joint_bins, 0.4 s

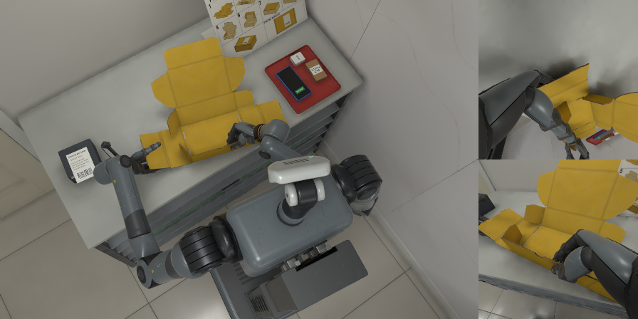R joints -11 20 -33 122 17 -60 48, 430 -38 60, -13 56 -82, 99 2 -15, 0, tips 16 38 123, 24 52 124, 6 52 124, -13 52 121. L joints 3 31 -2 98 74 -84 106, 514 219 76, 16 -98 -13, -1 -14 99, 96, tips 16 13 122, 29 -106 123, 6 -107 124, -18 -107 121. Torso joints 724. Base. Camera -85 245 1572, 28 -18 -94, -44 -90 4

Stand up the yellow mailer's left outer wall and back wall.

87 119 117 129 64 196 121 0 129 128 127 128 128 128 128 128 128 128 127 128 144 124 131 109 145 120 121 255 128 128 128 128 128 128 128 128 128 128 128 128 128 128 128 128
